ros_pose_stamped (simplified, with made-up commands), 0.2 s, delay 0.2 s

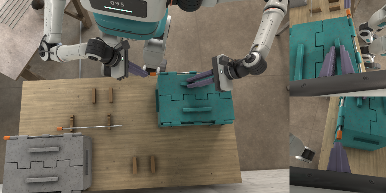R 292 121 149, -5 65 -76, 97 23 13, 0. L 300 319 171, 16 -66 -73, -97 -24 -1, 13. Base. Camera 613 185 1074, -24 -4 -97, -20 98 0
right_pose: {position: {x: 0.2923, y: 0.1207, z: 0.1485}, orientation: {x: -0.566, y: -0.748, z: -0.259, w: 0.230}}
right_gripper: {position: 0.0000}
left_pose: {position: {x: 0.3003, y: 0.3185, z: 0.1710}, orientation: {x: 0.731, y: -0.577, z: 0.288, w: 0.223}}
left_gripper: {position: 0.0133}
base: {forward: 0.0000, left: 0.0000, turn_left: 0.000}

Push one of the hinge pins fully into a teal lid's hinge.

right_pose: {position: {x: 0.2888, y: 0.1362, z: 0.1479}, orientation: {x: -0.566, y: -0.749, z: -0.258, w: 0.230}}
left_pose: {position: {x: 0.3003, y: 0.3174, z: 0.1673}, orientation: {x: 0.732, y: -0.576, z: 0.288, w: 0.223}}
left_gripper: {position: 0.0000}
